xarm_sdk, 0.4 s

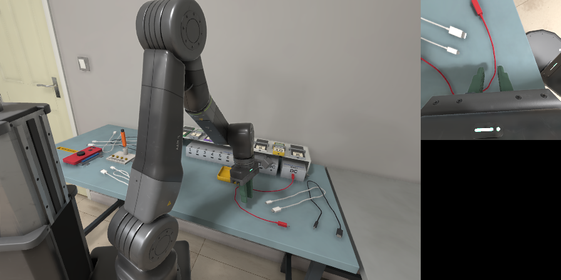R 371 182 54, 15 -16 -97, -75 -66 0, 26. Base. Camera 144 -355 505, 15 91 -40, 99 -14 5
arm.set_servo_cartesian([370.8, 182.3, 53.7, -179.8, -12.9, -48.5])
arm.set_gripper_position(198)
base.move(0.0, 0.0, 0.0)

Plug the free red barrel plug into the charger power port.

arm.set_servo_cartesian([437.6, 124.0, 74.6, -180.3, -21.1, -37.1])
